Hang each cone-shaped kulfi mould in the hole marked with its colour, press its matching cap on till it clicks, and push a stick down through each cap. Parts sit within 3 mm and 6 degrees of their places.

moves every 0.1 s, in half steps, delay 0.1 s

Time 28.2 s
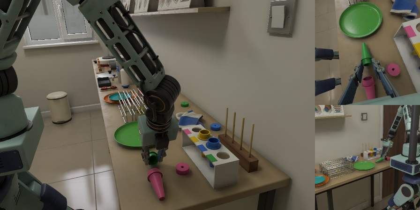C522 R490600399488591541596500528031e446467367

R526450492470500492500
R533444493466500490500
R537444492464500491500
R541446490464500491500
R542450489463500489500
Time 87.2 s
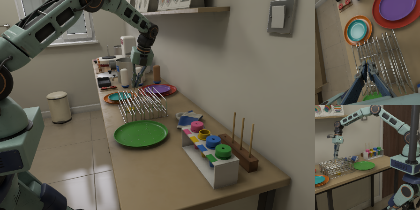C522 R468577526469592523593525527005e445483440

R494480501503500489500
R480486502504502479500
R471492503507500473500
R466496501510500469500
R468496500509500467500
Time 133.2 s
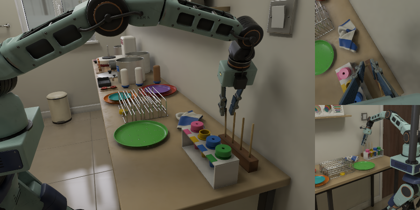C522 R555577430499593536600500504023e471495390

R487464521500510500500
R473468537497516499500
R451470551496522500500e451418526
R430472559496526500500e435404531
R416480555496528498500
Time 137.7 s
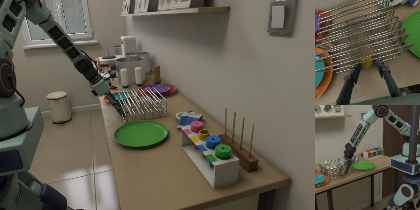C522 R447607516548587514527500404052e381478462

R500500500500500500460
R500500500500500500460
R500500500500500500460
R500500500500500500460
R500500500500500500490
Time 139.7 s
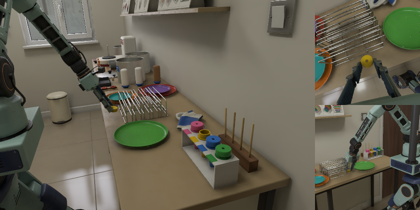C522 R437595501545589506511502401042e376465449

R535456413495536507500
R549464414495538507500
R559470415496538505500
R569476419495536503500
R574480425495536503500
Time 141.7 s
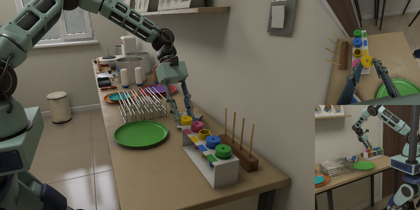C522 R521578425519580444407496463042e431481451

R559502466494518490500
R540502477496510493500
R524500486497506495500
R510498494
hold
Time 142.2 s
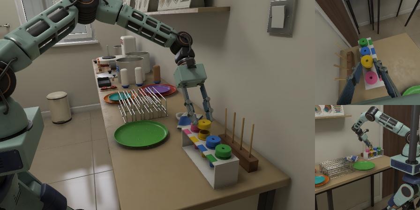C522 R531579419517577439404500473042e439489451

hold
hold
hold
R500512500
R501524497
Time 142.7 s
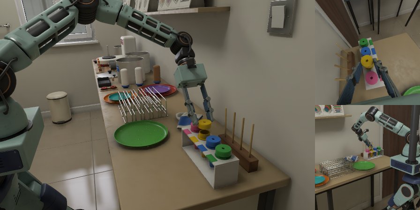C522 R531579419517577439404500473042e439490451

R501528497
R502524499
R500522500
R500520500
R500520500
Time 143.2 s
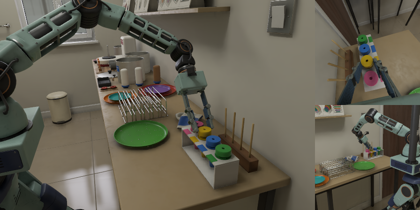C522 R531586418517577438404500473042e441493452

R500518500
R500518500503500501500
R500516500
R500508500
R500502500
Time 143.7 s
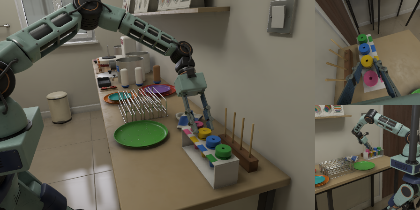C522 R531586418517576438404500473042e441494453

R500496500
R500492500
hold
hold
hold
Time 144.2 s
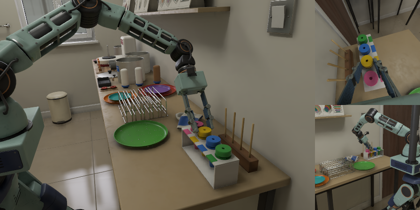C522 R531585418517577439404500473042e441492452

hold
hold
R500504500
R500506500
R500506500
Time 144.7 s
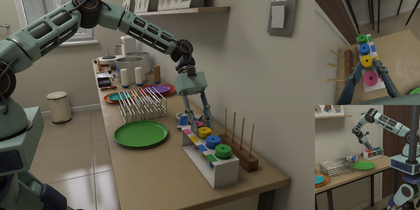C522 R531586418517577439404500473042e441493452

hold
hold
R500500500500500500512
hold
hold
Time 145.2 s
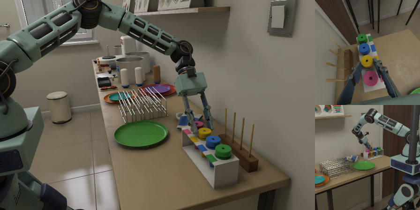C522 R531586418517577439404500473052e441493452

hold
hold
hold
R500488500501498502500
R500478500504498502500
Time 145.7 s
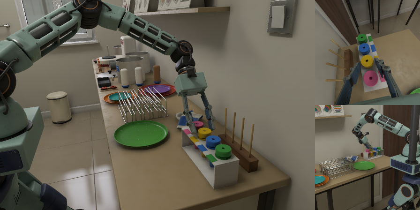C522 R531585419517577439404500472054e441492452

R499476494507494505500
R500478488510488510500
R505474481516482512500
R510468478520478514500
R521462484521476516500
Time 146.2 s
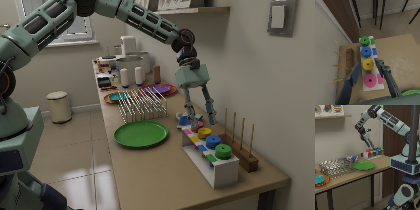C522 R532578415517586451409495459054e441480442

R531456494520476514500
R544454512521476513500
R552454530522476510500
R557466546521476509500
R556480560520476507500
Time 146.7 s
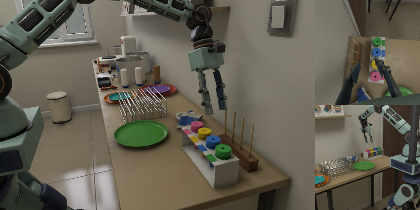C522 R544566420516595473421496438054e449477427

R546496559517480506500
R533508548512486505500
R520510535508490502500
R513508523504494500500
hold
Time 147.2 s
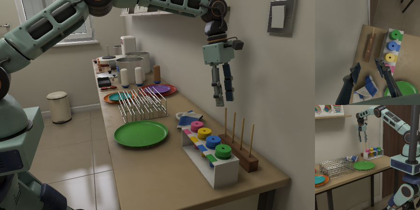C522 R553567431514598485430499428054e457486424

R501502502502500499500
hold
hold
hold
R500516500500500500468
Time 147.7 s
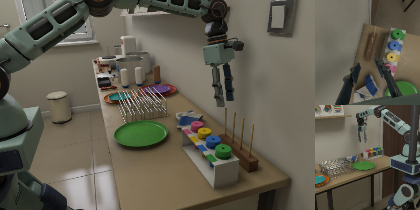C522 R553567432515598486430500428054e457485424

R500534500500498500500
R501542497
R502536496
R502526496
R503516498
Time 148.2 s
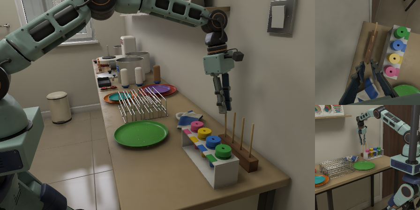C522 R553576431515598486431500428022e459488425

R502508499
hold
hold
hold
R500500500499500498478
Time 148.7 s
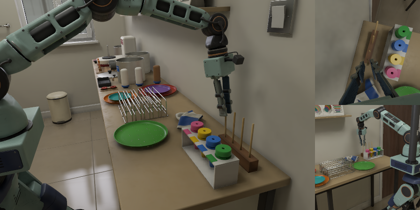C522 R553577431515598486431500428022e459488425

hold
hold
hold
hold
hold
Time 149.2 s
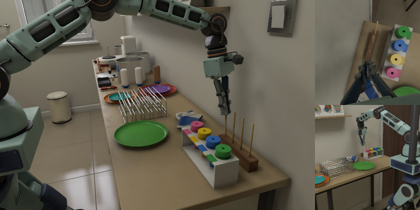C522 R553577431515598485431500428005e459488425

hold
hold
R499482498
R499462498
R500448500
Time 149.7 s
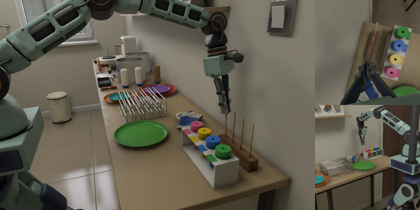C522 R553573431516598486431501428005e458486424

R499446498501500502500
R493446495
R481448490501500502500
R462446490502500503500
R445442488503500505500
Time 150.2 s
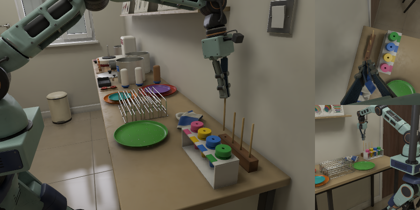C522 R549559429514598487431501428005e453478422

R434446490
R431456493502500503500
R438476497
R448490498501502506500
R462498499
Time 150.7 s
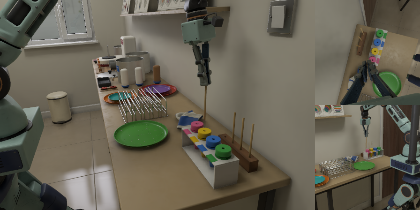C522 R532549427512599489430501428005e439463419

R479502500
R491502501
R497500499
hold
hold
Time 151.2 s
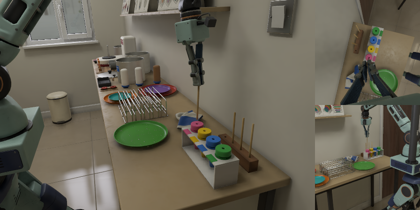C522 R529549427511599489430500428005e437461419

hold
R500508496
R498516492
R499522494
R499524498
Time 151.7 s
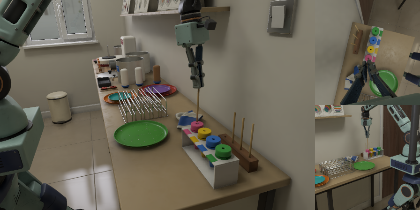C522 R528552426511599489430500428005e437461418

R500536500
R501548502
R501562502
R500572500
R498568501
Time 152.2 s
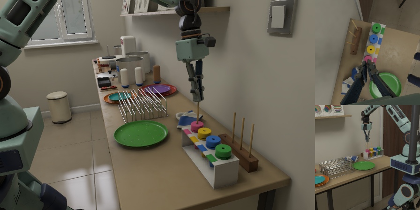C522 R529567426510599489430499428005e441465421

R500554500
R500538500
R500526500
R500512500
hold
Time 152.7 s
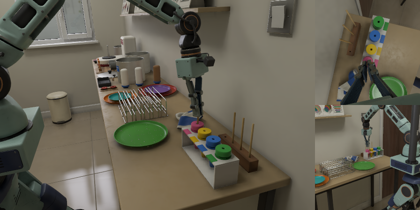C522 R529576426511599489430500428005e443468422

hold
R499504498500500500516
hold
hold
hold
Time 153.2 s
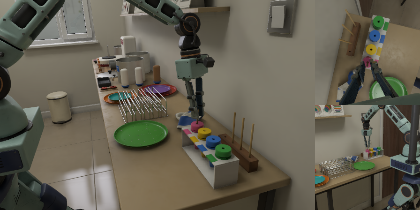C522 R528577426511599489430500428022e443468422

hold
hold
R503484498500498500500
R508470493500496500500
R526468481499492498500
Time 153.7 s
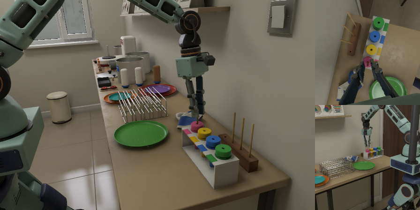C522 R529573426511599489431500427022e443467421

R546472471499486498500
R571478475498480497500
R589480483497476495500
R586490492497478495500
R571498496498482497500
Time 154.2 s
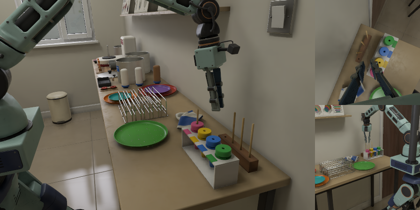C522 R548567420516598490446500416022e453475417

R547502498498488497500
R530502499500492496500
R513500499
hold
hold
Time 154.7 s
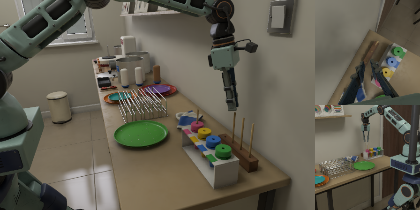C522 R555568419518598490451500413022e458480415

hold
hold
R503518505
R508534509
R508540507498500501500
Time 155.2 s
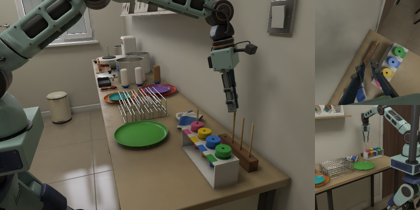C522 R556571420518598490451500413022e459482416

R507536500
R506528499
R503520498
R502508499
hold
